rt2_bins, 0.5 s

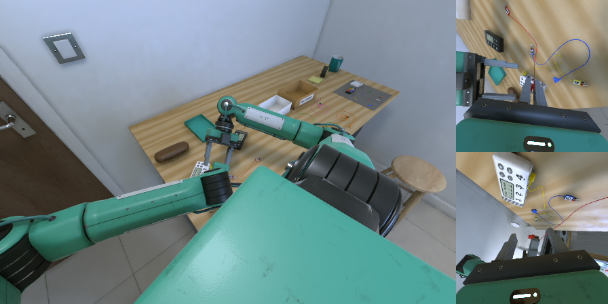R 400 -354 108, -30 69 -66, -62 -67 -42, 66. L 357 -313 103, 43 -45 -78, -29 75 -60, 7. Camera 104 -64 642, 42 -51 -75, -77 -64 0

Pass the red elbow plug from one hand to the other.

0 137 128 126 145 76 174 79 134 135 124 150 142 115 254
